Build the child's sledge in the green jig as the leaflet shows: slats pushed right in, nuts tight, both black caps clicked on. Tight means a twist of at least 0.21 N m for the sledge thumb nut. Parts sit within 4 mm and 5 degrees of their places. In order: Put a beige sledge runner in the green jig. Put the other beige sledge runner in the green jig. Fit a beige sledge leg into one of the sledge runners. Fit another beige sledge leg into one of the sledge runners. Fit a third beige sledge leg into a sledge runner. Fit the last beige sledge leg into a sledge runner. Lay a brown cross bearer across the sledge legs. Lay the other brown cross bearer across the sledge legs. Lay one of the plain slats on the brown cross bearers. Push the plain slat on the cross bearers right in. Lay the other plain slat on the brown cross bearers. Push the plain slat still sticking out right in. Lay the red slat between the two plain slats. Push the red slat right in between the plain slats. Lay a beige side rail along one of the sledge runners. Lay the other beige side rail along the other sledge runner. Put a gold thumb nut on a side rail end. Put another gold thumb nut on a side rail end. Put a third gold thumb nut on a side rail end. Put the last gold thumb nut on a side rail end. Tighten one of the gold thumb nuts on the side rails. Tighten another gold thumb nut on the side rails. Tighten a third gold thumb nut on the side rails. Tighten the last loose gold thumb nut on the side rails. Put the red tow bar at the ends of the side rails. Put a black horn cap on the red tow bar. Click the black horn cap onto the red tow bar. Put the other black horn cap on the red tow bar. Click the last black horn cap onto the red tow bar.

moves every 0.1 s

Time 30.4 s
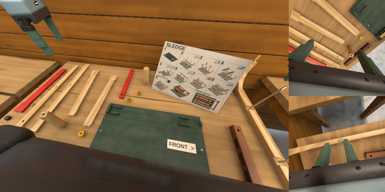C553 R652572319536593494482501402033e629523245 L418542340500600500525500403110e376512280 E510552

R500527500
R500523500
R500519500
R500511500
hold
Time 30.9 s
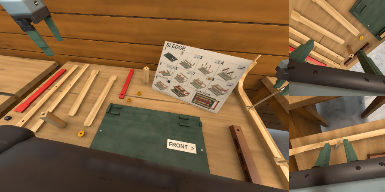C553 R652583319535593494482501402033e629527245 L418542340500600500525500403110e376512280 E510552

R500500500
R500500500500500500467
hold
hold
hold
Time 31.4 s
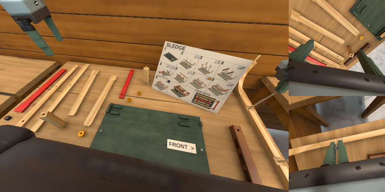C553 R652584319536593494482501402007e629527245 L418542340500600500525500403110e376512280 E510552

hold
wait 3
R500490500
R500480500
R499475500
R499476500
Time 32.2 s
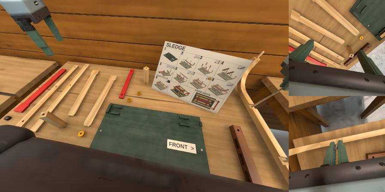C553 R652577319535593494482501402007e629525245 L418542340500600500525500403110e376512280 E510552

R500485501
R500495500
hold
hold
R499491500
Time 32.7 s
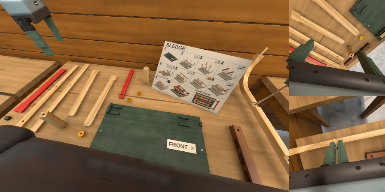C553 R652574319535593495482501402007e629524245 L418542340500600500525500403110e376512280 E510552

R499481500
R499467500e495485501
R500456500e492480503
R499448500e490478504
R499447500500500499500
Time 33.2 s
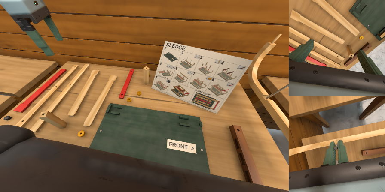C553 R652555319535593494482500402007e625516246 L418542340500600500525500403110e376512280 E510552

R497449504500501499500
R493457508500504500500
R485469516501508500500
R479482523501512499500
R472492523500516499500
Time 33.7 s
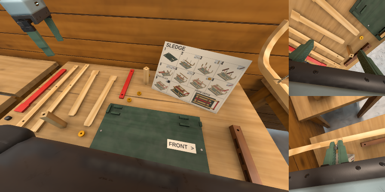C553 R646535325534593490471501404007e611508259 L418543340500600500525500403110e376512280 E510552

R464497519500519499500
R461499506500519500500
R463498492500517500500e501492495
R464498483500516500500e510482483
R459499476500518500500e510476478
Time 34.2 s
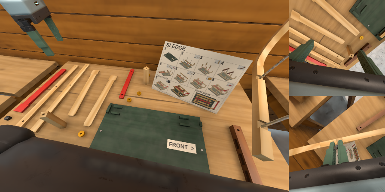C553 R626534327529593479440501420007e602504265 L418542340500600500525500403110e376512280 E510552

R454499472499521501500e507476477
R451500470499521501500e505478479
R451500470499521501500e504481480
R451500470500521501500e504485484
R452499471500521501500e503488486
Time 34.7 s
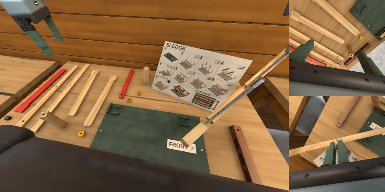C553 R599534312518593469414500449007e605493254 L418542340500600500525500403110e376512280 E510552

R451499471499521501500e503491488
R450499471499522501500e505496491
R451499472500521500500e505497492
R451500472500521500500e505499494
R450499471500521501500e506502496
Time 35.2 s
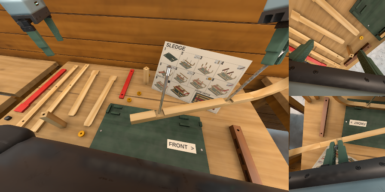C553 R575534298506593464401500483007e606490250 L418542340500600500525500403110e376512280 E510552

R453502473500520502500e507508500
R459508477500517501500e507509502
R468517481499514501500e507512505
R478529487500510501500e509516506
R488541493500505501500e510519507
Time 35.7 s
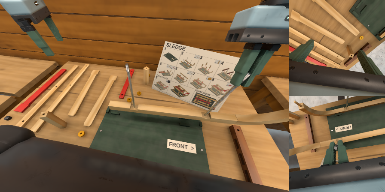C553 R553540287494593464401500516007e610496252 L418542340500600500525500403110e376512280 E510552

R495546497500502501500e508518507
R499544498e507518507
R500533499e505513505
R500519499e502507503
R500508500e501503501
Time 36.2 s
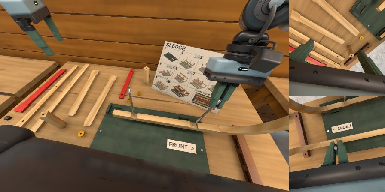C553 R551561285492593464402499519007e613503255 L418542340500600500525500403110e376512280 E510552

Re501501500
R500499500
hold
B500501500
B500506500
